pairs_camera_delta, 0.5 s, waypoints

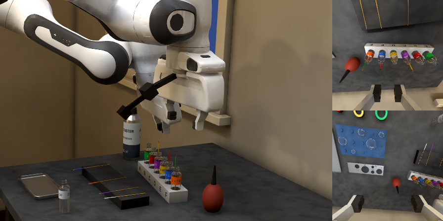R 38 17 1167, -4 97 22, -57 -21 80, 80. L -8 43 1410, 16 94 31, -38 -23 90, 22. Camera 1382, 4 -97 -22

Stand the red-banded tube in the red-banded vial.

R: position x=+0 y=+0 z=+0 | L: position x=+21 y=+27 z=-8 rotation rx=+0.6 ry=+1.9 rz=-1.3
